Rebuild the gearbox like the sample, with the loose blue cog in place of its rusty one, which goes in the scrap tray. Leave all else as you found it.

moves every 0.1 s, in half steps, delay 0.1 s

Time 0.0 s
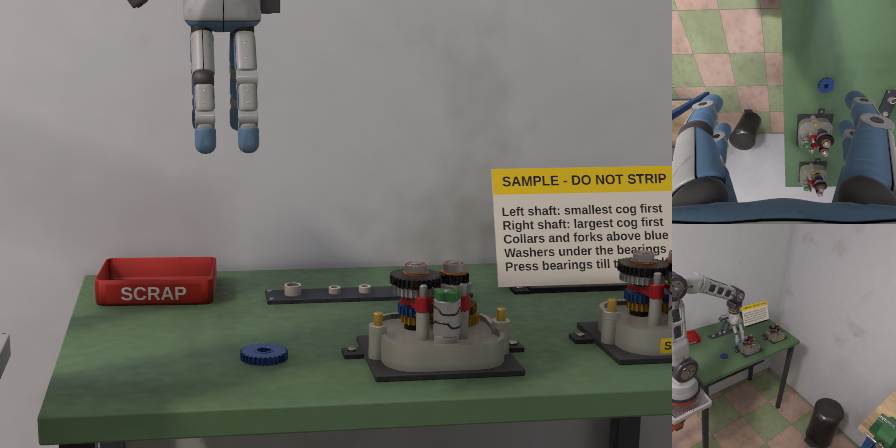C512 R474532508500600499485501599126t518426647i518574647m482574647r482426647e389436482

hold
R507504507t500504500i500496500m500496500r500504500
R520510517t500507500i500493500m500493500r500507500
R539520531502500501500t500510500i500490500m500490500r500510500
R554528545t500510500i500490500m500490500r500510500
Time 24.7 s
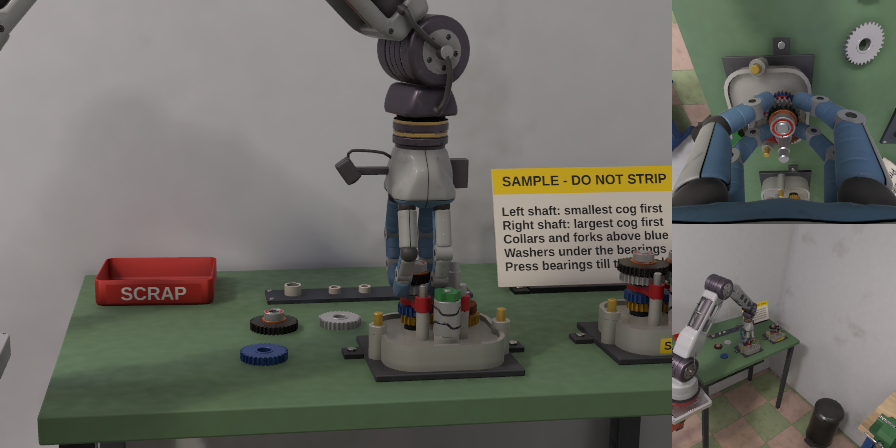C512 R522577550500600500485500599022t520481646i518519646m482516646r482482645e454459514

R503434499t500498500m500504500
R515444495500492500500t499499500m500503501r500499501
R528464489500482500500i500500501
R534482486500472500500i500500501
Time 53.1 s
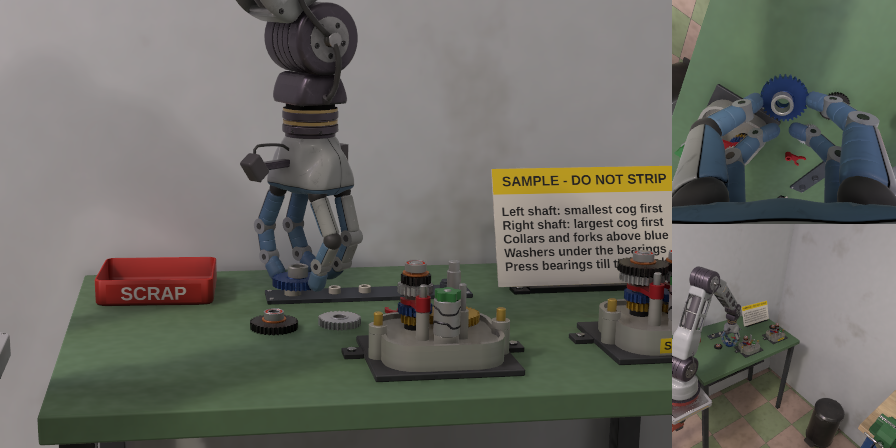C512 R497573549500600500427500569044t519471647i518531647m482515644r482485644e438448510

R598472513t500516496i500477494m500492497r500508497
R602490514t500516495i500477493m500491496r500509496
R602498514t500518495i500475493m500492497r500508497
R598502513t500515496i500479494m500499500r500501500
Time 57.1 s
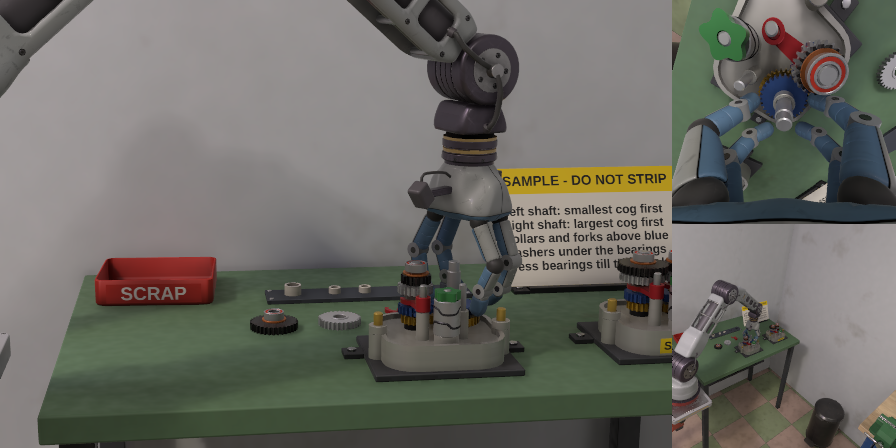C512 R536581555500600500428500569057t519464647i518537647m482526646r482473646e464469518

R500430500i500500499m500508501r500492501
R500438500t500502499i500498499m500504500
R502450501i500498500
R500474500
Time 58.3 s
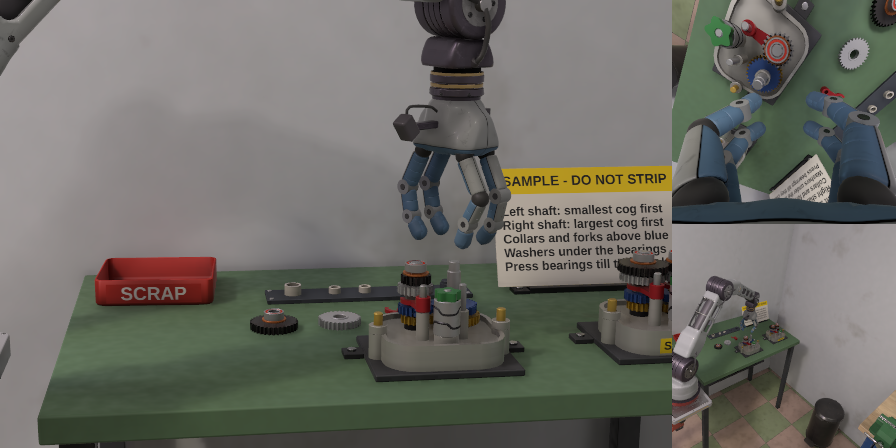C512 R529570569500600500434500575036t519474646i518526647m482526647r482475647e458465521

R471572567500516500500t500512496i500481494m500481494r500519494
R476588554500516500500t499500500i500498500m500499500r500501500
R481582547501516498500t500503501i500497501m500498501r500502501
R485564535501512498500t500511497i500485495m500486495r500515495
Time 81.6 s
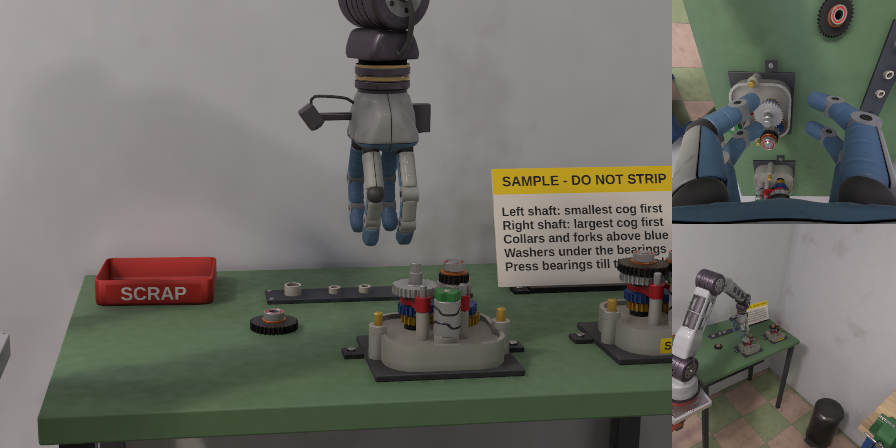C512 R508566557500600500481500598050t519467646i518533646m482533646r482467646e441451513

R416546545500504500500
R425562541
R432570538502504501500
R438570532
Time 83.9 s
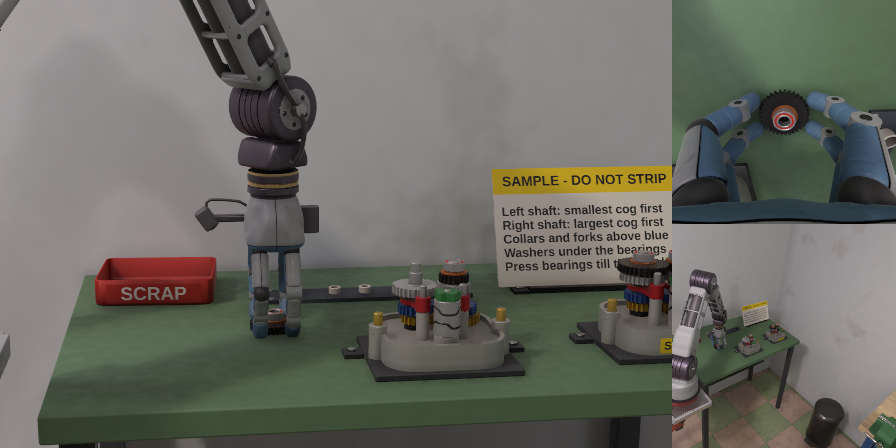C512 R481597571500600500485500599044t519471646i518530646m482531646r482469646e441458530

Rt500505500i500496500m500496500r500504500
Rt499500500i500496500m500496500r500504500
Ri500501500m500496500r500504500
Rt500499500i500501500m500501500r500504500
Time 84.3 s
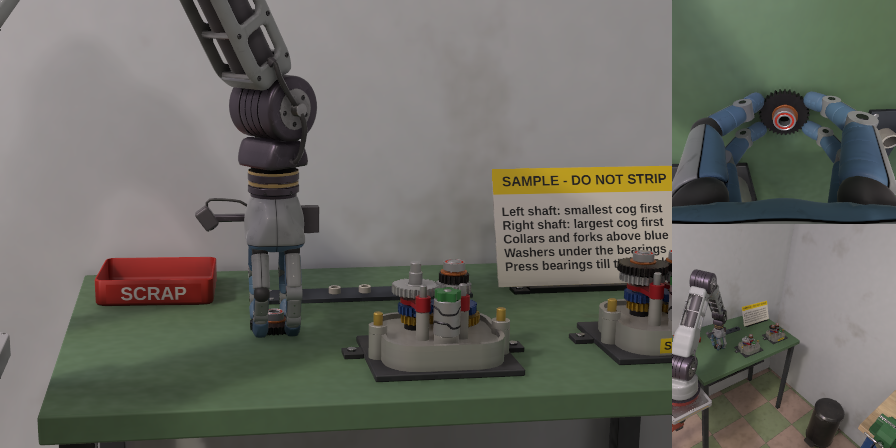C512 R481597572500600500485500599041t518471647i518529646m482528646r482472646e441458530

Rt500504499i500496499m500496499
Rt500510497i500487497m500488497r500511497
Rt500515496i500480495m500480495r500518495
Rt500515496i500480494m500480494r500519494
R500500500
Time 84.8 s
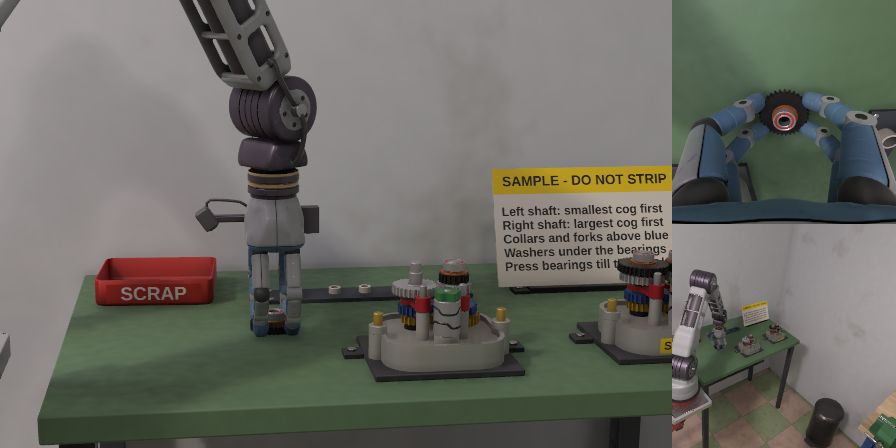C512 R481597572500600500485500599037t519474646i518527646m482526646r482474646e441458530

R500486500
R501464498
R508438495
R518422490
R541420479
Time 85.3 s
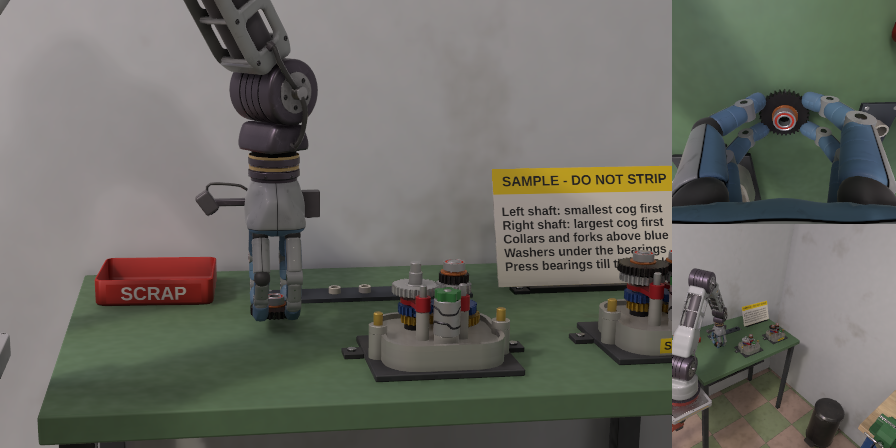C512 R482588571500600500485500599037t519474646i518527646m482526646r482474646e437453525

R562426468
R576434460
R578440457
R585456454
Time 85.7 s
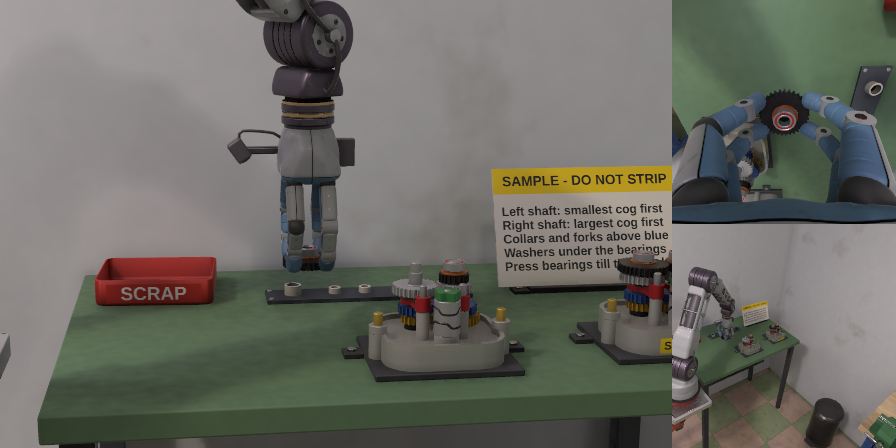C512 R498572563500600500485500599037t519474646i518527646m482526646r482474646e438451516

R590470452
R589486454
R580496458
R560502467
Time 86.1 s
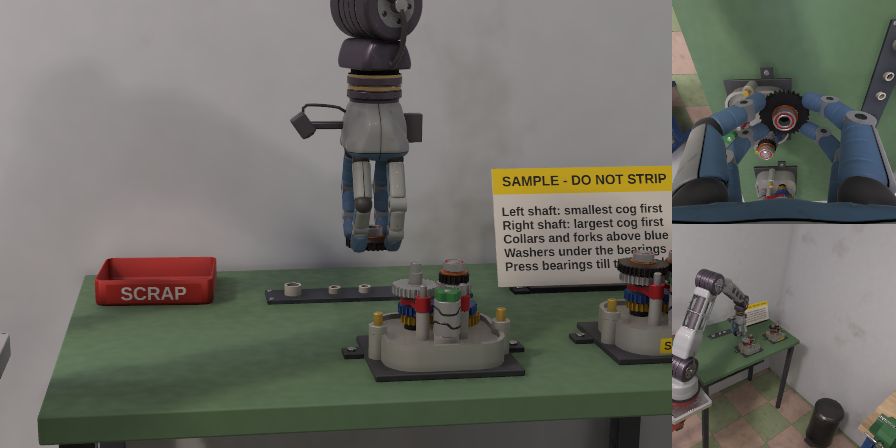C512 R514568554500600500485500599037t519474646i518527646m482526646r482474646e447454513

R542502477
R521500489
hold
R500498500
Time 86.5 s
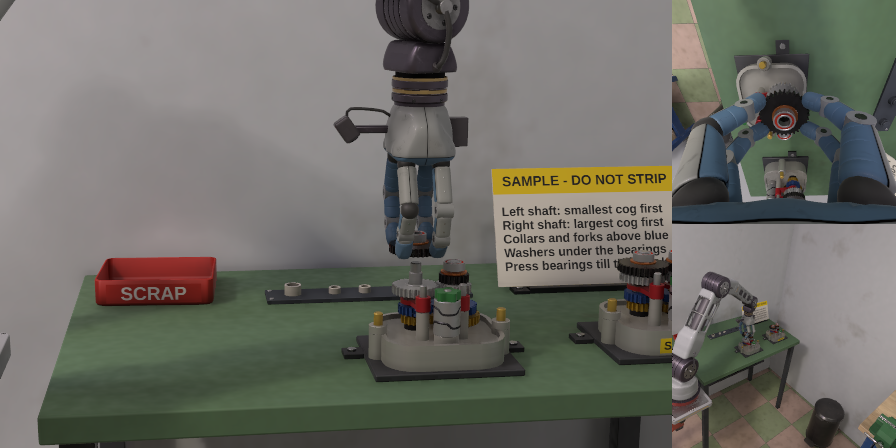C512 R522568550500600500485500599037t519474646i518527646m482526646r482474646e450456512

hold
R500500500
R500504500
R499508497
R499512497
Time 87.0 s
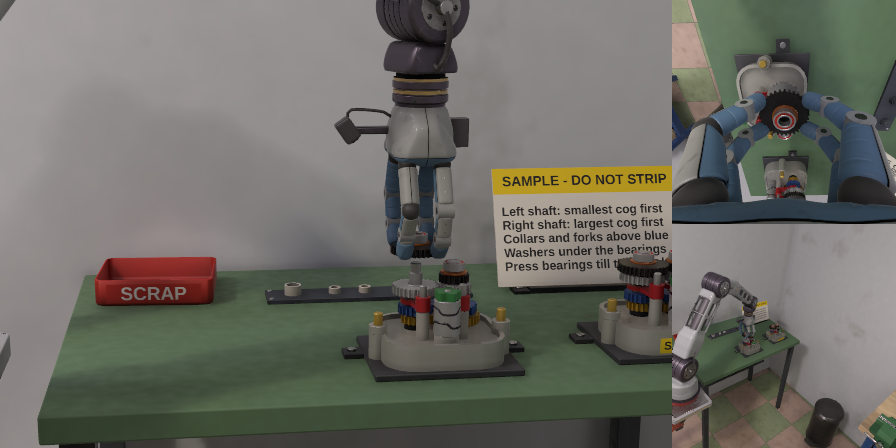C512 R522569550500600500485500599037t519474646i518527646m482526646r482474646e451456512

R500514500
R500518500
R500518500
R500518500
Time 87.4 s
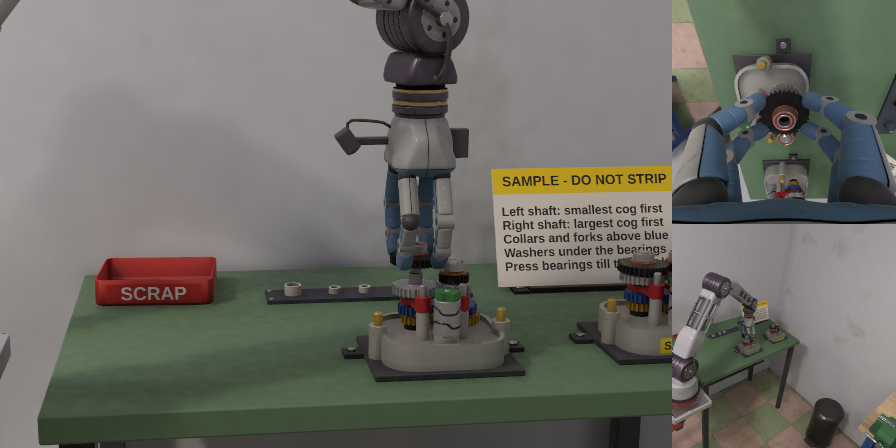C512 R522573550500600500485500599037t519474646i518527646m482526646r482474646e452457513

R500516500
R500516500
R500516500
R500510500
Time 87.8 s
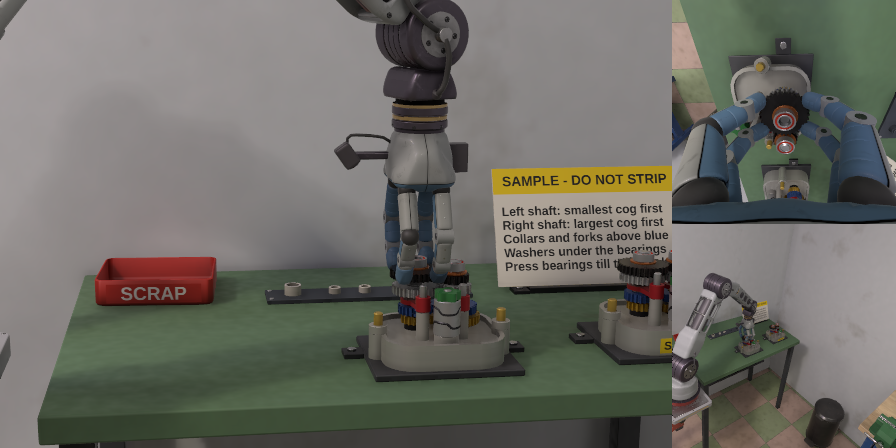C512 R522576550500600500485500599037t519474646i518527646m482526646r482474646e454458513

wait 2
Rt499510497i500485496m500486496r500513496
Rt500503499i500495499m500495499r500505499
R500498500t500499500i500501500m500501500r500499500
hold
Rt500499500i500501500r500499500
R500498500m500501500
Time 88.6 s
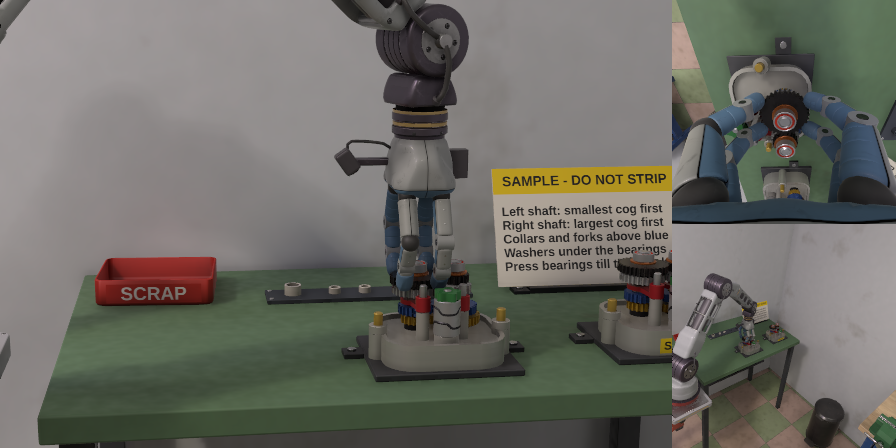C512 R522577550500600500485500599041t519472646i518529646m482529646r482472646e454459514

R500488500t500499500i500501500r500499500
R500476500
R500472500t500499500
R500474500r500499500
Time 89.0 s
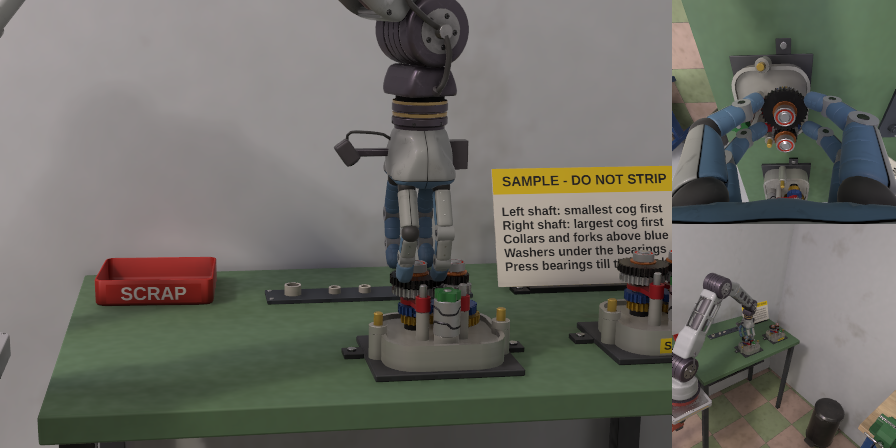C512 R522573550500600500485500599043t519471646i518530646m482529646r482472646e452457513

R500484500t500499500m500501500r500498500
hold
Rt499499500
hold
R500500500t500501500i500499500m500499500r500501500
R502494501t500505500i500496500m500495500r500504500
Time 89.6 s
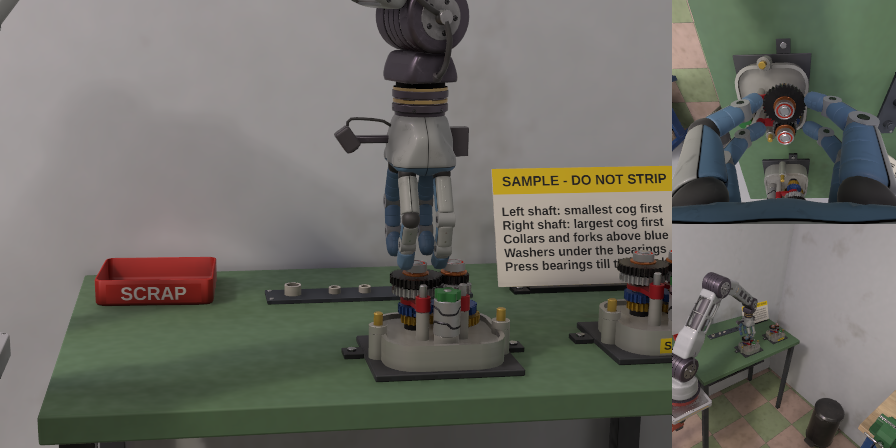C512 R522571550500600500485500599044t518470646i518530646m482530646r482470646e451456512

R503488499t500508500i500492500m500492500r500508500
R504490500t500511500i500489500m500489500r500510500
R506496501t500511500i500489500m500489500r500511500
R506500501t500511500i500489500m500489500r500511500
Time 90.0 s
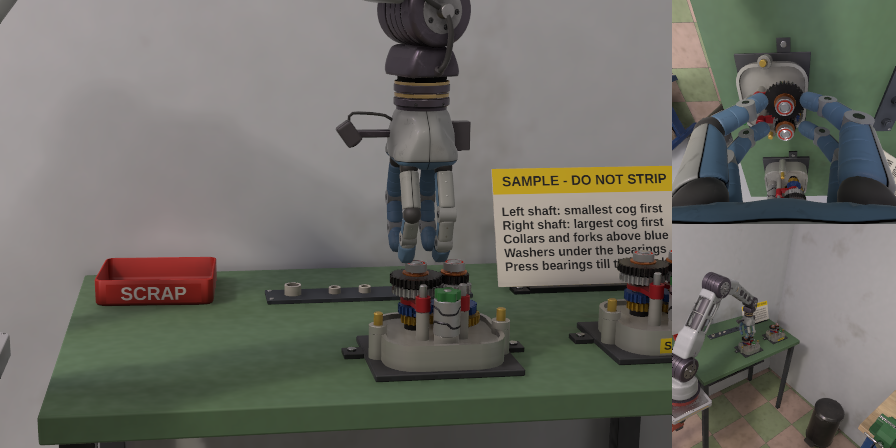C512 R523569550500600500485500599023t518481646i518520646m482520646r482479646e451456512

R506500501t500504500i500491500m500491500r500510500
R506502501t500504500i500496500m500496500r500504500
R506502501t500503500i500496500m500497500r500504500
R504500500t500506498i500493497m500493497r500506497
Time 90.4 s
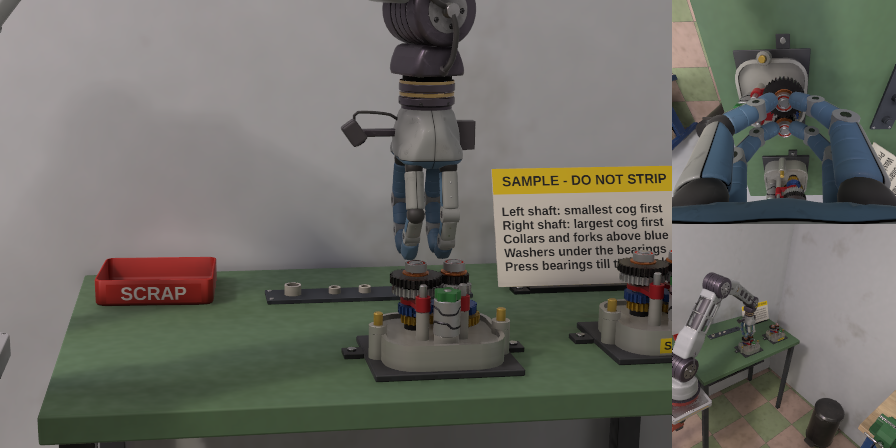C512 R524569550500600500485500599009t518488646i518512646m482512646r482487646e452457512

R504500500t500519490i500472485m500472485r500527486
R506500501t500500501i500500501m500500501r500500501
R506502501t500508497i500488495m500488495r500512495
R506500501t500496502i500506503m500505503r500495503
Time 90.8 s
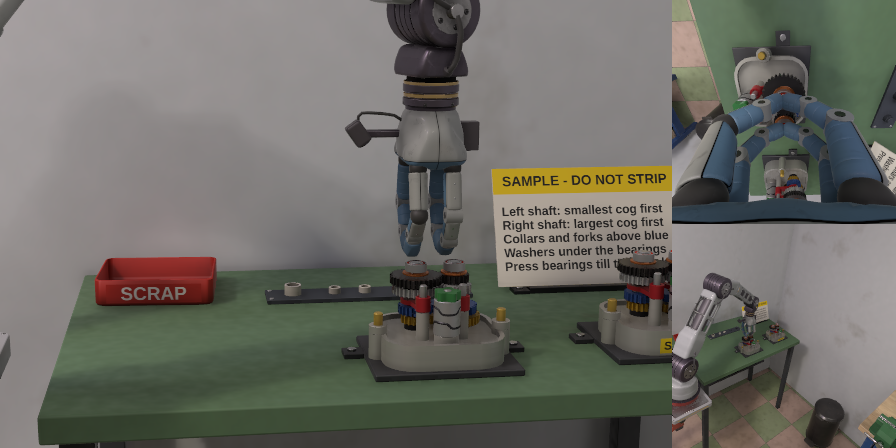C512 R525569550500600500485500599000t518492645i518506644m482506645r482493644e453458513

R506500501t500497501r500496502
R506500501m500505502
R504500500r500498501
R504500500
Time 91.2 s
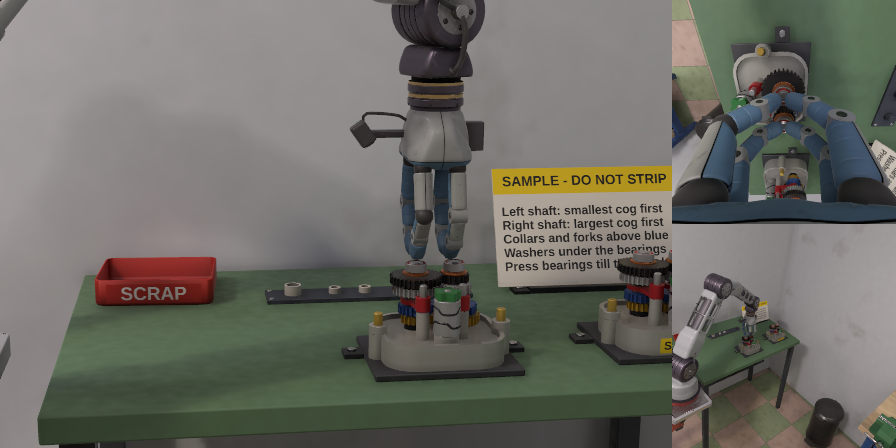C512 R526569551500600500485500599004t518490646i518510646m482510646r482490646e454458513

R504500500
R504502500
hold
hold
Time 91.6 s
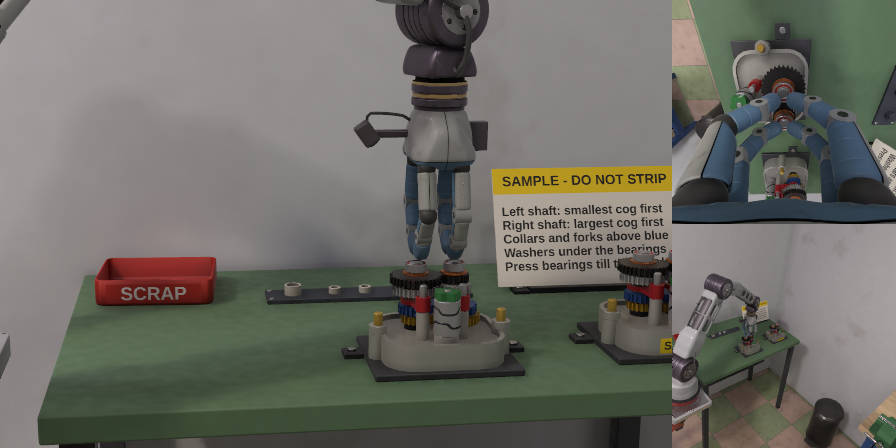C512 R527569551500600500485500599005t518490646i518510646m482510647r482490647e454459513

hold
R499506502
R499512502
R500516500
R500516500
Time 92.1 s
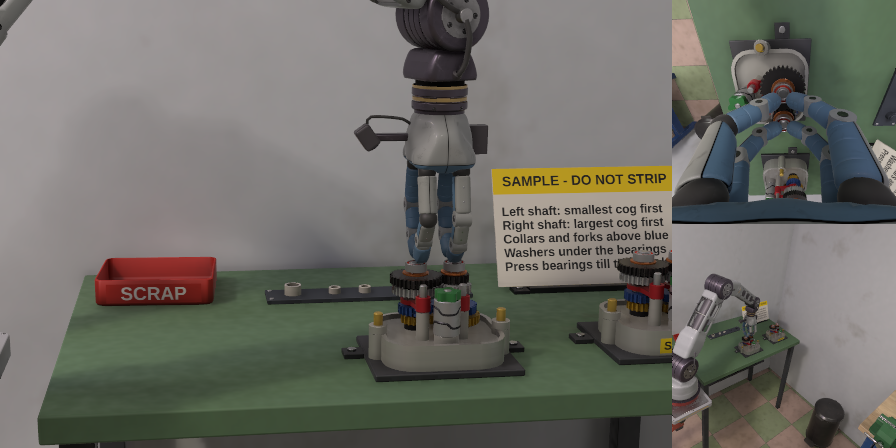C512 R527571551500600500485500599005t518490646i518510646m482511646r482490646e455459513

R500524500
R500532500
R498540499t500501500i500498500m500498500r500502500
R498548499t500509497i500487495m500487495r500513495
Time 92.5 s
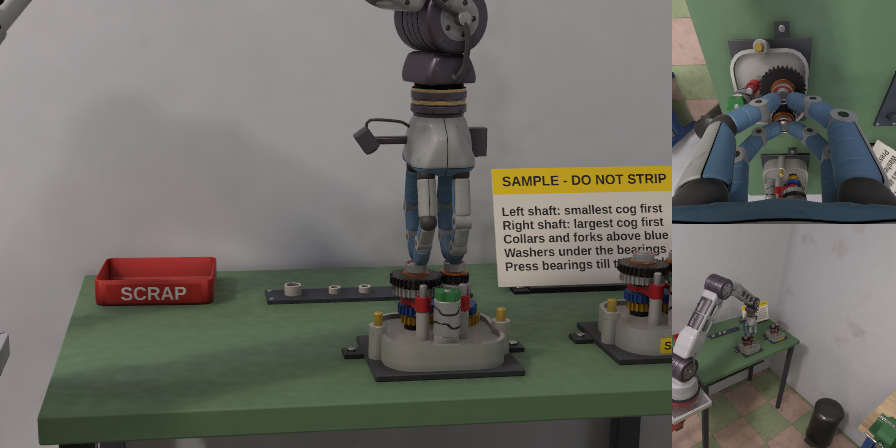C512 R527571551501600500485500599005t519490646i518510646m482511646r482489646e455459513

R498550499t500518491i500475486m500474486r500526486
R500546500t500526485i500465476m500462475r500537476
R498530499t500525484i500462472m500462472r500540472
R498514499i500463473m500462473r500539473
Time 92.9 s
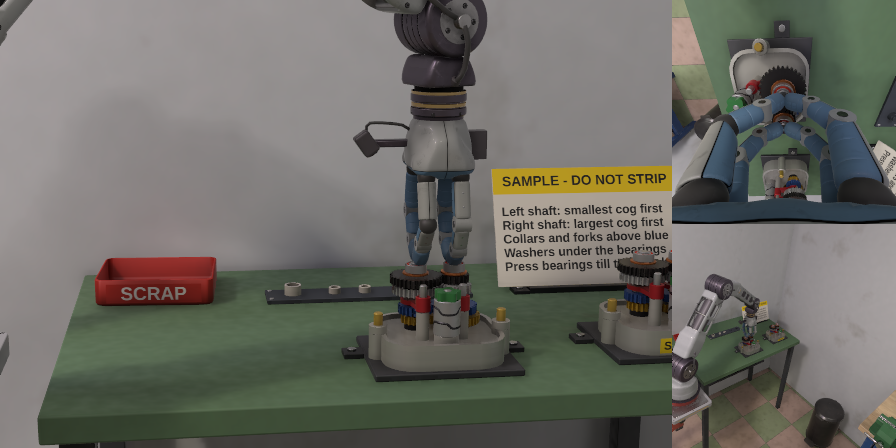C512 R527572551501600500485500599000t519494644i518508644m482507644r482491644e455460514

R498500499t500524485i500463474m500463474
R498488499t500523485i500464475r500537474
R498484499t500521487i500466477m500466477r500535477
Rt500492504i500504502m500504501r500498501
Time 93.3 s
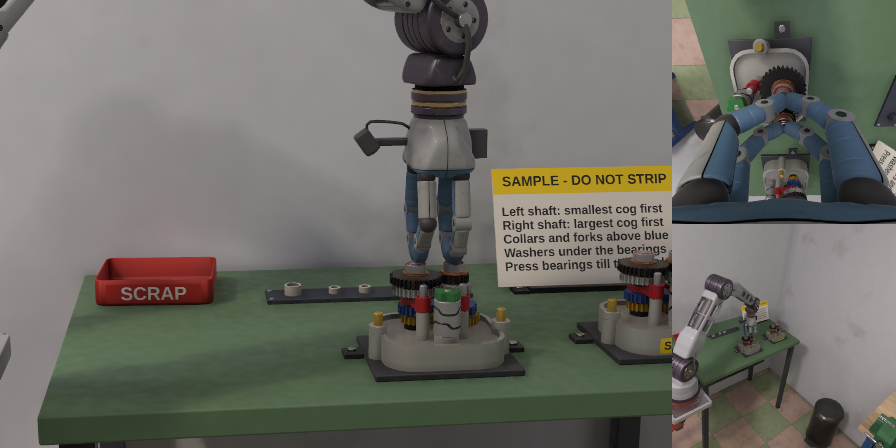C512 R527570551500600500485500599000t519497642i518507644m482503643r482494644e454459513

hold
Ri500504502
Rt500495502i500504501m500505502r500495501
R502502501t500494501i500506501m500507501r500493501
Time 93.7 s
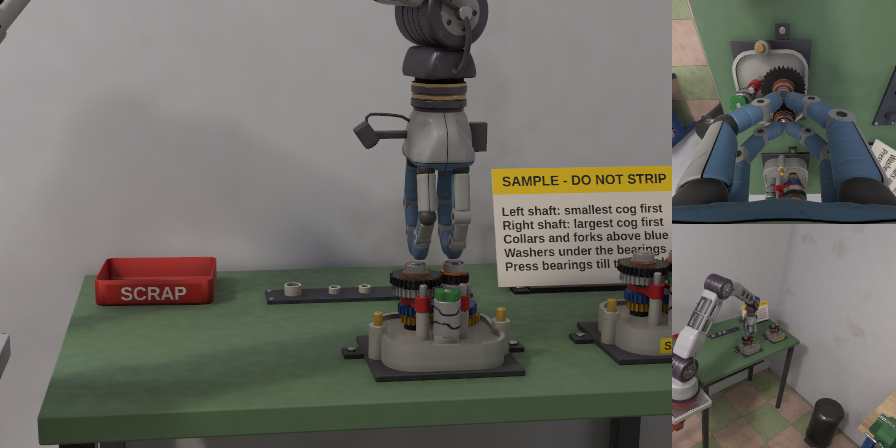C512 R527570551500600500485500599004t519490646i518510646m482510646r482491646e454459513

Rt500491500i500509500m500509500r500491500
R500504500t500490500i500511500m500511500r500489500
Rr500492500
R500504500
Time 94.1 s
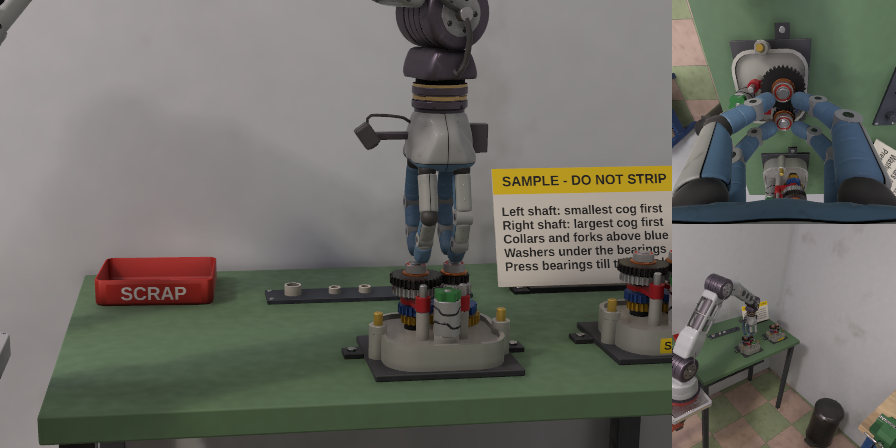C512 R527570551500600500485500599025t519479647i518521647m482521647r482479647e454459513

R500506500
R500510500
R500512500
R500512500
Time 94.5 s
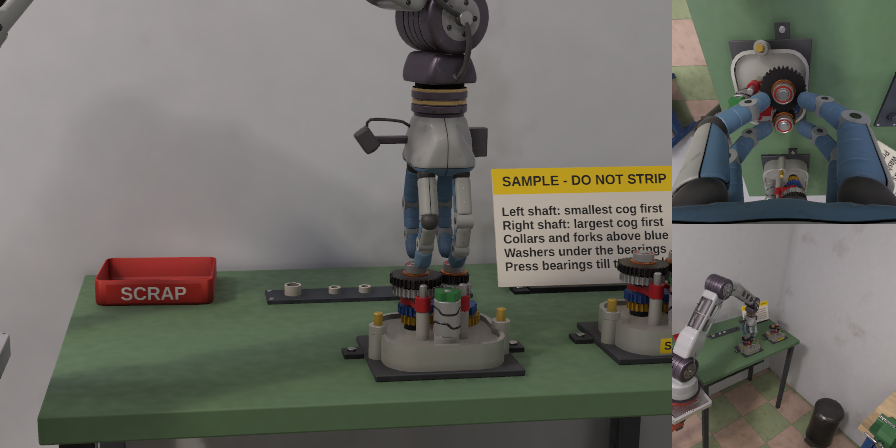C512 R527572551500600500485500599029t519478647i518523647m482523647r482478647e455460514

R500512500
hold
hold
hold
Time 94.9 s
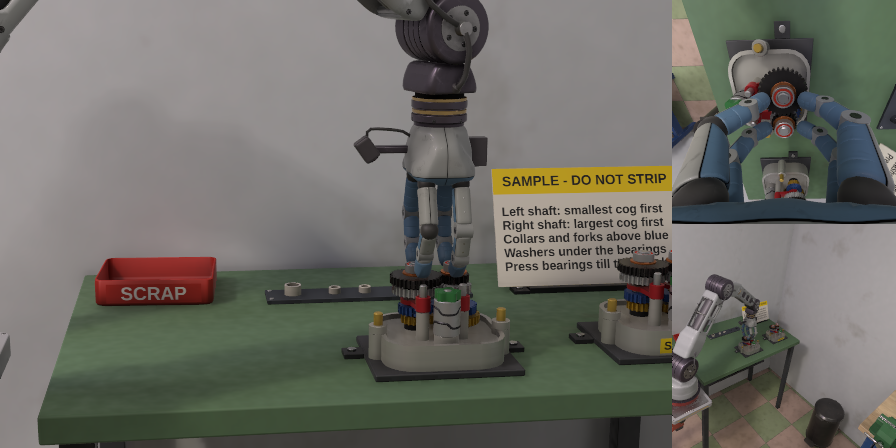C512 R527574551500600500485500599029t519478647i518523647m482523647r482478647e456460514

hold
Rt500502500i500498500m500498500r500502500
Rt500506500i500495500m500495500r500505500
hold
Rt500506500i500495500m500495500r500505500
Rt500500499i500495500m500495500r500505500
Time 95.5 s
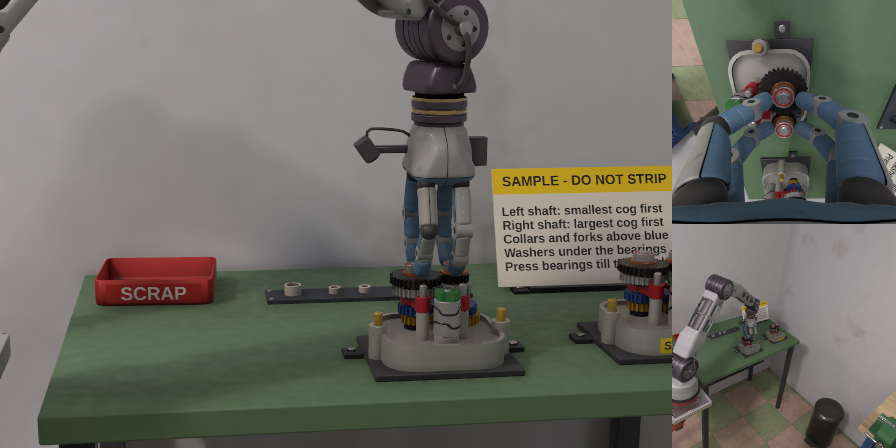C512 R527573551500600500485500599021t519482647i518519647m482519647r482481647e456460514

Rt500504498i500495498m500495498r500505498
Rt500506497i500493497m500493497r500507497
R500500500
R500496500i500496498m500496498r500506498
Rt500505499
Ri500495498m500495498
Rt500506499i500494498m500494498r500506498
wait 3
R500496500t500503499i500497499m500497499r500503499
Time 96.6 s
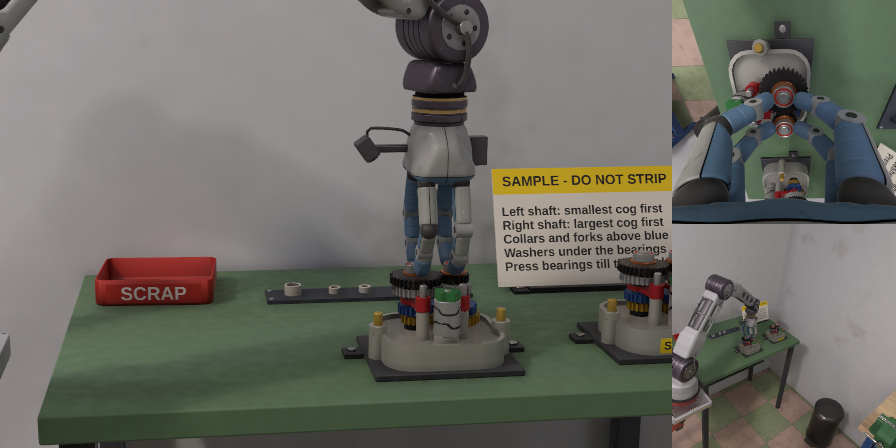C512 R527573551500600500485500599019t519483647i518518646m482518646r482482647e456460514

Rt500500499i500501500m500501500r500501500
Rt500499500r500499500
hold
R499500502t500499500i500501500m500501500r500498500
R499498502t500498500i500502500m500502500r500498500
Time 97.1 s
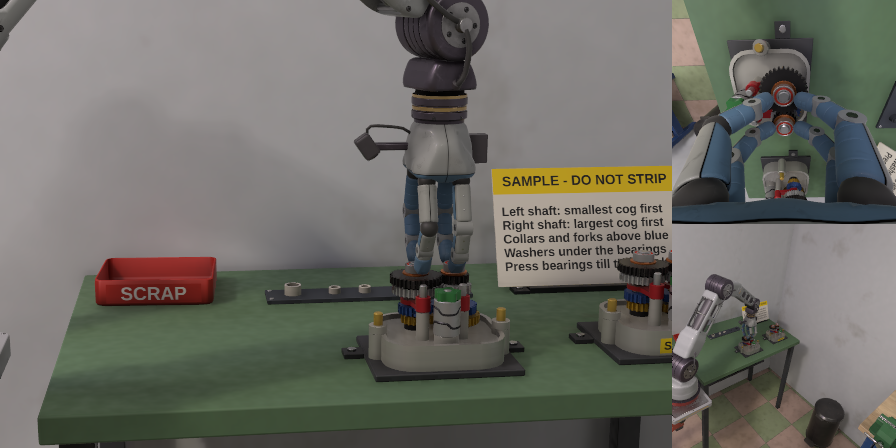C512 R527573551500600500485500599022t519481647i518519646m482519646r482481647e455460514

R500484500t500494500i500505500m500505500r500495500
R500466500t500491500i500509500m500509500r500492500
R501448498t500490499i500511500m500511500r500489500
R500440496t500491499i500511500m500511500r500490500
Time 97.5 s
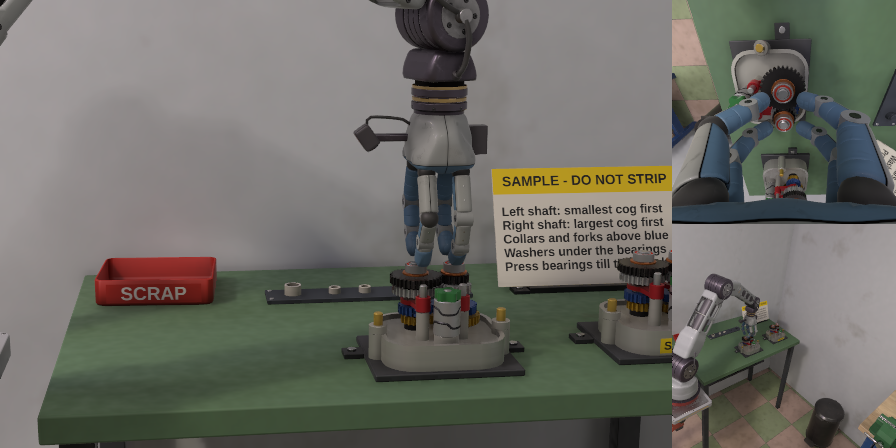C512 R527568551500600500485500599034t519474647i518525646m482525646r482476647e453458513

R502434485m500507500
R504432474i500503500m500503500
R506432459
R507436450
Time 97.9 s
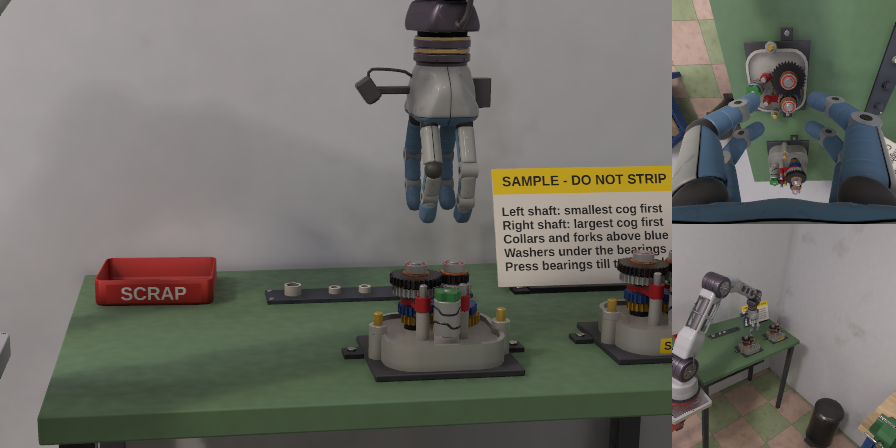C512 R528554547500600500485500599050t519467646i518533646m482533646r482468647e448453508

R507438448
R507442450
R506454459
R505470473
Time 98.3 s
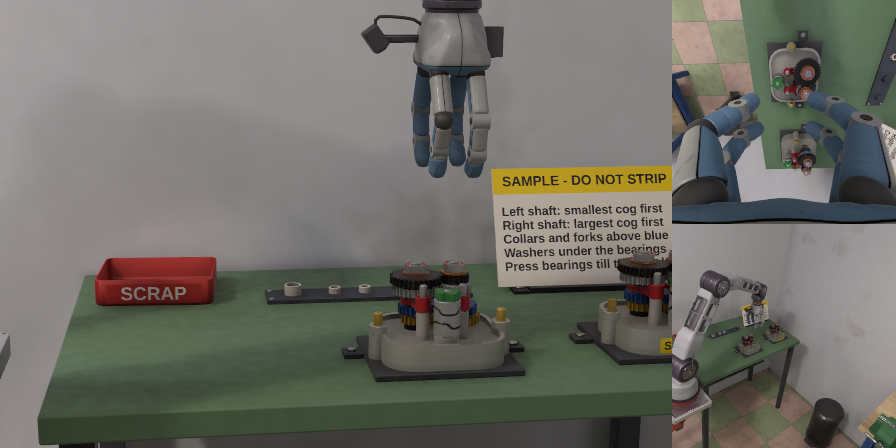C512 R529540535500600500485500599050t519467646i518533646m482533646r482467647e444450502

R501484487
hold
hold
hold
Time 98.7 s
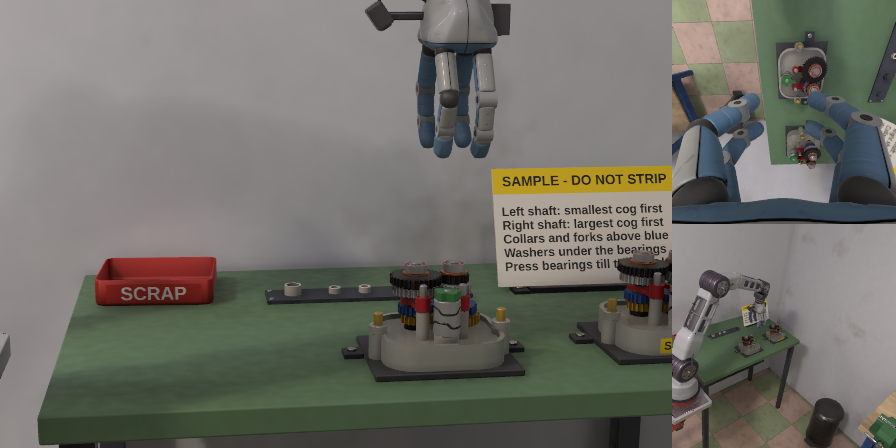C512 R529538533500600500485500599050t519467646i518533646m482533646r482467647e444449501

hold
hold
hold
hold
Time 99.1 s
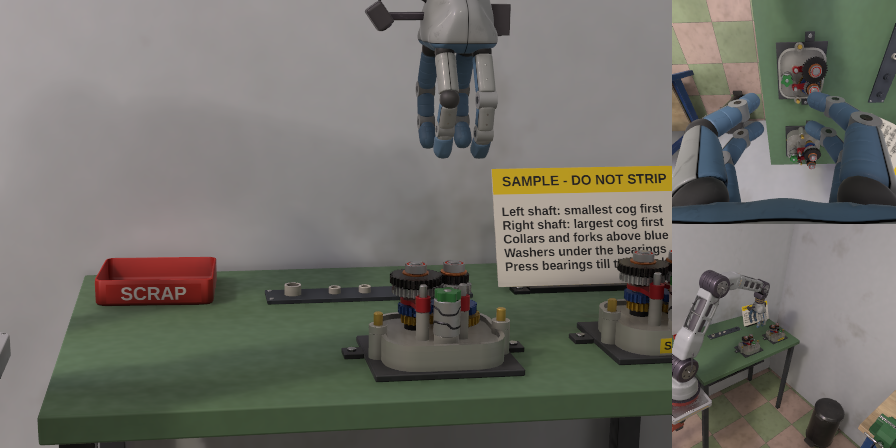C512 R529538533500600500485500599050t519467646i518533646m482533646r482467647e444449501

hold
hold
hold
hold
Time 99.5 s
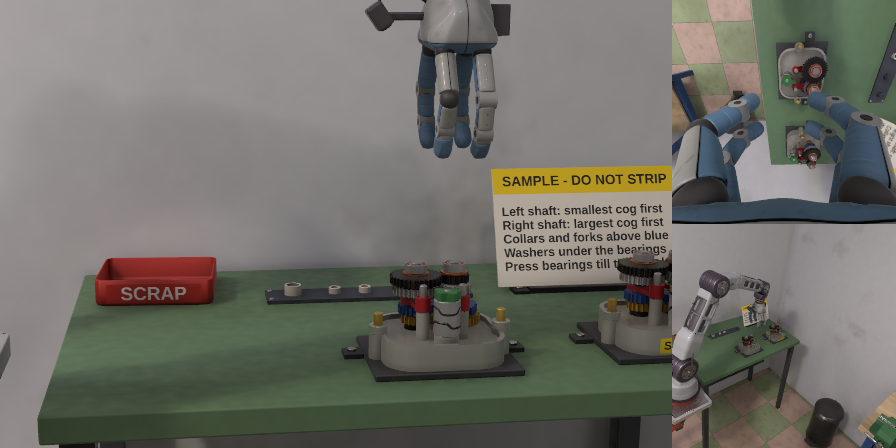C512 R529538533500600500485500599050t519467646i518533646m482533646r482467647e444449501

done
